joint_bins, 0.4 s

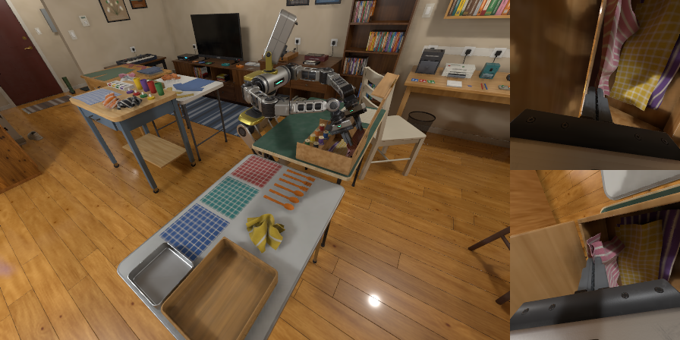R joints 92 34 -89 67 -107 64 -56, 675 -220 137, 56 3 -83, -83 -5 -56, 2. L joints 93 -3 -92 46 72 -62 -35, 665 -48 135, 56 -14 -82, -83 -5 -56, 2. Torso joints 292. Base. Camera 899 -1179 728, -52 57 -63, 78 63 -7

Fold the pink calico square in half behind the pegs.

128 137 127 145 129 135 135 5 128 136 128 149 127 120 141 0 128 128 128 128
